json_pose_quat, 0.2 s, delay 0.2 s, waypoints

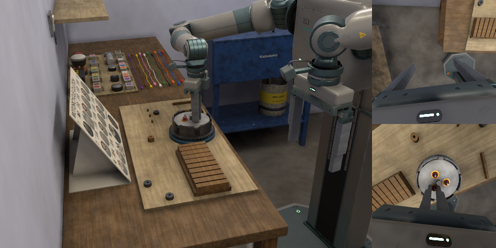R 458 -210 891, 0 0 -100, -70 -71 0, 15. L 455 391 1080, 0 0 -100, 0 -100 0, 128. Base. Camera 1021 976 1552, -36 -81 -46, -91 41 -2
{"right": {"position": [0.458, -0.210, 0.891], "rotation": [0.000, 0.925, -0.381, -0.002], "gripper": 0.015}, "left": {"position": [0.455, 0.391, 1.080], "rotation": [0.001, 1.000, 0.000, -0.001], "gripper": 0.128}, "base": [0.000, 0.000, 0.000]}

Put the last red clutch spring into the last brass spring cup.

{"right": {"rotation": [0.001, 0.925, -0.381, 0.001], "gripper": 0.025}, "left": {"rotation": [0.000, 1.000, 0.001, 0.000]}}
